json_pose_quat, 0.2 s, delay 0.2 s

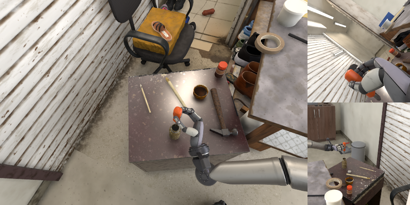R 593 1 256, 80 52 30, 54 -84 0, 21, tips 12 22 104, 18 55 105, 3 56 105, -11 54 102. Camera 412 122 768, 44 -10 -89, -35 -93 -7
{"arm": {"position": [0.593, 0.001, 0.256], "rotation": [0.228, -0.568, -0.168, -0.773], "gripper": 0.021, "thumb": [0.012, 0.022, 0.104], "index": [0.018, 0.055, 0.105], "middle": [0.003, 0.056, 0.105], "ring": [-0.011, 0.054, 0.102]}}

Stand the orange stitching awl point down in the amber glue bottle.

{"arm": {"position": [0.593, 0.001, 0.197], "rotation": [0.229, -0.566, -0.168, -0.775], "gripper": 0.006, "thumb": [0.013, 0.042, 0.097], "index": [0.017, 0.044, 0.102], "middle": [0.003, 0.051, 0.103], "ring": [-0.010, 0.050, 0.101]}}
